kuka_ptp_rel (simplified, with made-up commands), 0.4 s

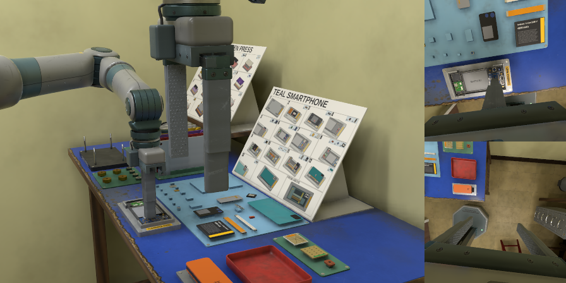R joints -11 124 34 127 -52 85 -131, 389 -350 1118, 0 0 -100, 0 -100 0, 128. L joints 92 45 -102 132 84 -81 91, 447 190 835, 0 1 -100, 7 -100 -1, 0. Torso joints 632. Base. Camera 220 -871 1285, 33 91 -25, 94 -35 -2

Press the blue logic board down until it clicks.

L: PTP_REL {A1 -1.06, A2 -0.12, A3 -0.47, A4 -0.32, A5 -1.33, A6 0.44, A7 0.01}
L: GRIP(0.3)
